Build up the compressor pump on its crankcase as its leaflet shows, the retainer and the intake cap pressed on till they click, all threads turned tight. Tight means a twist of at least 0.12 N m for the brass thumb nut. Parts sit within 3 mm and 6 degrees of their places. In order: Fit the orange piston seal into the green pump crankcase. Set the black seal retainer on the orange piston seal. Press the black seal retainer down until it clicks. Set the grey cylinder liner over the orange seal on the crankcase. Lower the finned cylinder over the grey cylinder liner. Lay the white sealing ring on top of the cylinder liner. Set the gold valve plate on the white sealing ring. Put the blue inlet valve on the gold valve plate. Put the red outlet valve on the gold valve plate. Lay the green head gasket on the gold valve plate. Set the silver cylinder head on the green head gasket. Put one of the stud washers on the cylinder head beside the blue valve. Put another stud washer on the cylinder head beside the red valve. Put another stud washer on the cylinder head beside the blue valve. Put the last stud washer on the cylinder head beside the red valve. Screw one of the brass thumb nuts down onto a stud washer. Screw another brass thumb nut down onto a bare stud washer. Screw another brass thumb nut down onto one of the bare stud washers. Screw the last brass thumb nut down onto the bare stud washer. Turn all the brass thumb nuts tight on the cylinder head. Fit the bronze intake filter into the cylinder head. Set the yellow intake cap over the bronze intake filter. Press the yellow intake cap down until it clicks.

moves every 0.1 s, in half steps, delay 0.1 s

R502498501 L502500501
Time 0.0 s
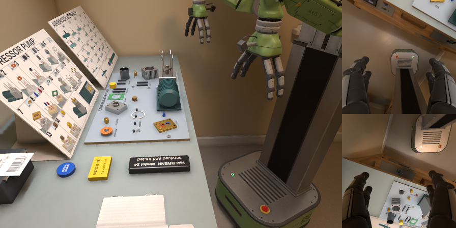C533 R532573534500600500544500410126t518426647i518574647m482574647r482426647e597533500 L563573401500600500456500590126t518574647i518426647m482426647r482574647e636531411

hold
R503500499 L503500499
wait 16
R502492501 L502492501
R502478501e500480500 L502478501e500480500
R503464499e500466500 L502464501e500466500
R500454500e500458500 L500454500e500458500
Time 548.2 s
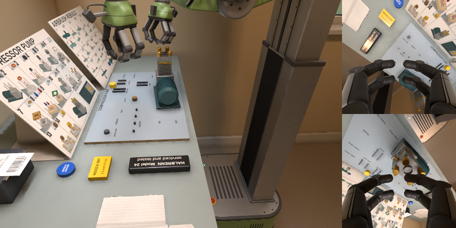C533 R487566474486597478583499444021t518481630i518518630m482518630r482482630e565524514 L468554400500600500431500573015t519515631i518484631m482485630r482515630e540516411

R503524499498486504500
R502522501
hold
hold
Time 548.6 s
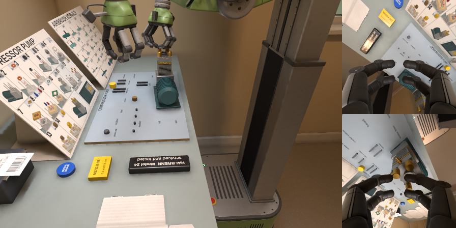C533 R486570474486596476586500449021t518481630i518518630m482518630r482482630e566525515 L467554400500600500431500573015t519515631i518484631m482485630r482515630e540516411

hold
Rt500501500
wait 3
Rt500501500
R504502500t500501501
R504504500
hold
hold
R503494499
R502484501
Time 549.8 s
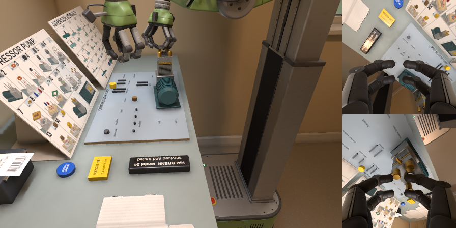C533 R486570474486596476586500449020t518482631i518518630m482518630r482482630e566525515 L468554400500600500431500573015t519515631i518484631m482485630r482515630e540516411

R501478503t500501500
R498480506
R498498506t500500499
R498514504
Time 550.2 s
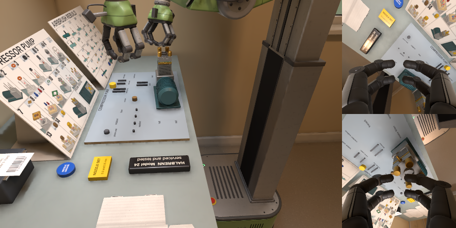C533 R486567474486596476586500449019t518483631i518518630m482518630r482482630e565524515 L468554400500600500431500573015t519515631i518484631m482485630r482515630e540516411

R499522502
R502520501
hold
hold
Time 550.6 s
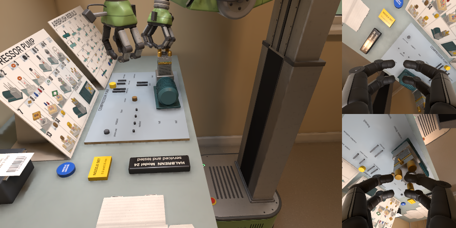C533 R486571474486596476586500449019t518483630i518518630m482518630r482482630e566526515 L467554400500600500431500573015t519515631i518484631m482485630r482515630e540516411

hold
hold
R502500501
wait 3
R502498501t500505500i500496500m500496500r500505500
R502498501500502500500
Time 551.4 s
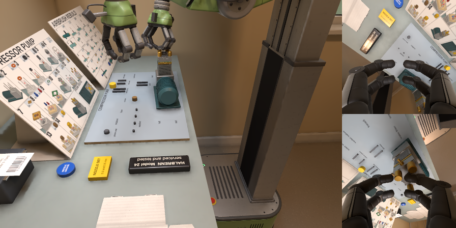C533 R486571474486596476586500449018t518483630i518517630m482518630r482483630e566526515 L468554400500600500431500573015t519515631i518484631m482485630r482515630e540516411

Ri500495500m500496500
Rt500498499i500495500m500496500r500505500
R502498501500502500500t500498499i500501500m500496500r500505500
Rt500498500i500501500m500496501
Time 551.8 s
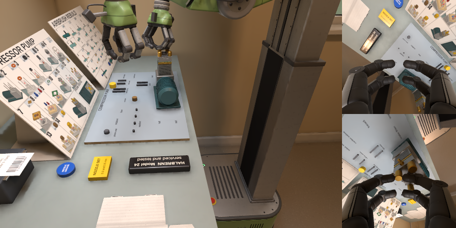C533 R486571475486596476585500448014t518484630i518514631m482512630r482489630e566526515 L468554400500600500431500573015t519515631i518484631m482485630r482515630e540516411

Rm500496500r500505500
R502500501500504500500m500495500r500505500
R498500504500522500500m500495500r500505500
R498500506499542502500m500495500
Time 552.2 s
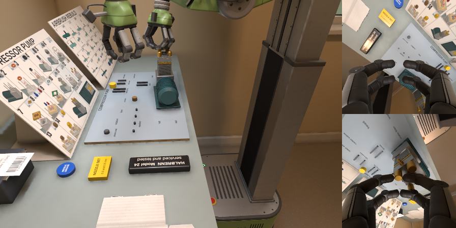C533 R485571475485596478582500442016t518483631i518515631m482508631r482494631e566526515 L467554400500600500431500573015t519515631i518484631m482485630r482515630e540516411

R498498506499552502500t500506498i500493497m500495497r500505497
R498500506500554500500t500513493i500482490m500485489r500516489
R497498507500554500500t500520487i500473481m500476479r500525478
R497500507500554500500t500519487i500473480m500474478r500526477
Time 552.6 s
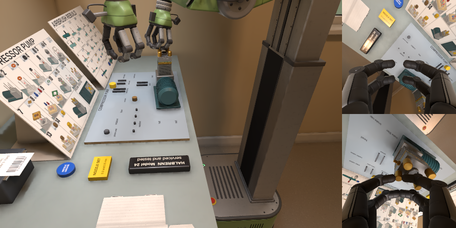C533 R484571476477596485554500416010t518487630i518513630m482506630r482495630e568528516 L468554400500600500431500573015t519515631i518484631m482485630r482515630e540516411

R497500507500554500500t500520487i500472480
R497500507500554500500m500473478r500527478
R497500507500556500500t500519486e494498498
R497500507500556500500i500471479
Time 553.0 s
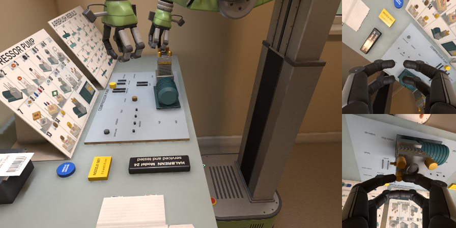C533 R484570478473596495518500402010t518488631i518514630m482505629r482496630e567528516 L468554400500600500431500573015t519515631i518484631m482485630r482515630e540516411

R499500508500556500500
R501500509500554500500
R500500511500554500500
R500502511500556500500
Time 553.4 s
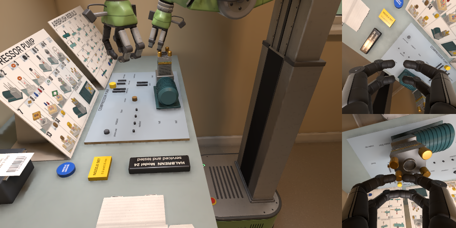C533 R484570480473596505480500402010t518488631i518513630m482506629r482496630e565529515 L468554400500600500431500573015t519515631i518484631m482485630r482515630e540516411

R502502512500556500500
R502502510500552500500
R501502509500534500500
R500502506
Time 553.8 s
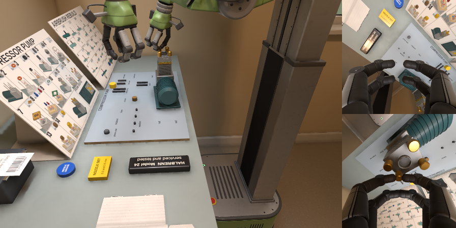C533 R484570481476596514449499414010t518487631i518513630m482506629r482496630e562529513 L468554400500600500431500573015t519515631i518484631m482485630r482515630e540516411

hold
hold
hold
R501502507500526500500
R504502510500548500500
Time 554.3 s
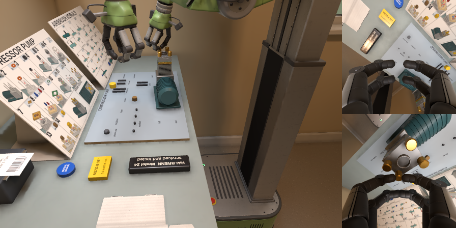C533 R485570481477596515443499418010t518487631i518513630m482506629r482496630e562529512 L468554400500600500431500573015t519515631i518484631m482485630r482515630e540516411

R502502510501538498500
hold
R501502507502504501500
hold
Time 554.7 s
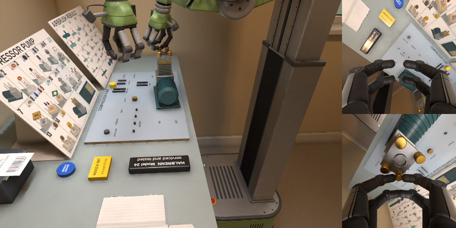C533 R485570482481596519430500429010t518487631i518513630m482506629r482496630e560529511 L468554400500600500431500573015t519515631i518484631m482485630r482515630e540516411

R500502504500500500500
Rt500520484i500472480r500526478 L501498503
hold
hold
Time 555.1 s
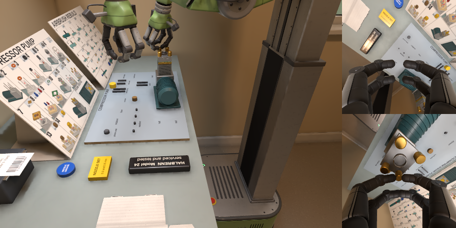C533 R485570482480596519430500429010t518487631i518513630m482506629r482496630e560529511 L468554400500600500431500573015t519515631i518484631m482485630r482515630e540516411

R501500503 L501494503
hold
hold
hold
R502500501 L502494501
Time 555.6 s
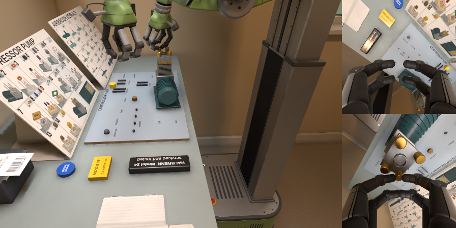C533 R485570482480596519430500429010t518488631i518513630m482506629r482496630e560528511 L467553400500600500431500573015t519515631i518484631m482485630r482515630e540516411

hold
Rr500525478
Rm500475478r500524478
R501500503t500515489i500479487m500482486r500518485
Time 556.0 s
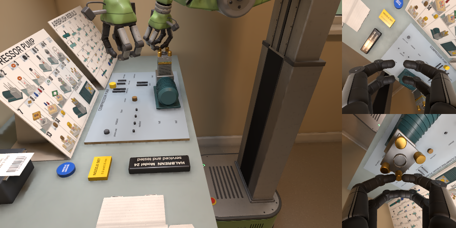C533 R485570482481596519430500429010t519487631i518513630m482506629r482496630e560528511 L467553400500600500431500573015t519515631i518484631m482485630r482515630e539516411

R500500504t500505497i500493497m500496497r500504497
R500502506500502500500t500499500i500500501m500503500r500497500
R500502506500504500500t500498500i500501500m500505500r500496500
R500498504t500498500i500502500m500505500r500495500
R500488504500500500500t500497500i500503500
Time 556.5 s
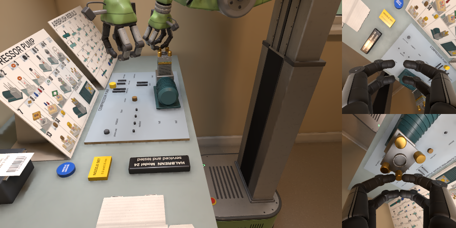C533 R485570482481596519429500430012t519486631i518514630m482509629r482493630e560528511 L468553400500600500431500573015t519515631i518484631m482485630r482515630e539516411

R504478502500492500500t500494500i500507500m500508501r500492501
R508474492500474496500t500496500m500509501r500490501 L504498502
R514478482498452490500t500498499i500503500
R520486472496424488500t500501499i500499500m500504500
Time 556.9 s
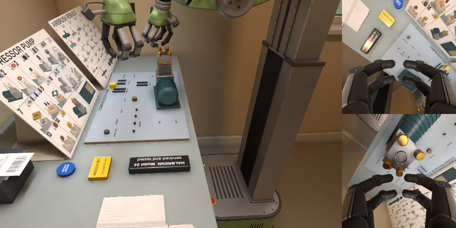C533 R485566481481597517438501421023t519481631i518520630m482517630r482484631e560526511 L467553400500600500431500573015t519515631i518484631m482485630r482515630e540516411

R525494467495402487500m500501500
R524498462493392491500
R524500462493390495500r500501500
R524500462493388501500m500499500e521490513
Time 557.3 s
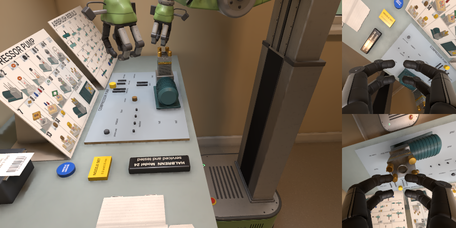C533 R490565473483598500504500400021t518482630i518519630m482519630r482481631e564525514 L468553400500600500431500573015t519515631i518484631m482485630r482515630e540516411

R524498462491390505500
R526498463492394510500
R523502466492406514500
R515512478494438510500
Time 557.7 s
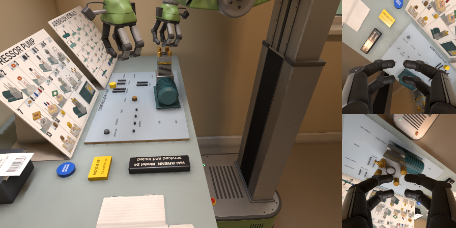C533 R495565465485597482573498431020t518482630i518518630m482518630r482482631e568524516 L467553400500600500431500573015t519515631i518484631m482485630r482515630e540516411

R508522490496468505500
R505526498
R503522499
R502512501
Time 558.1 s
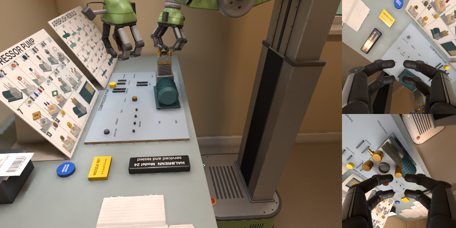C533 R496569463486596476586500449020t518482630i518518630m482518630r482482631e569526517 L467553400500600500431500573015t519515631i518484631m482485630r482515630e540516411

hold
R502498501499500502500
hold
hold
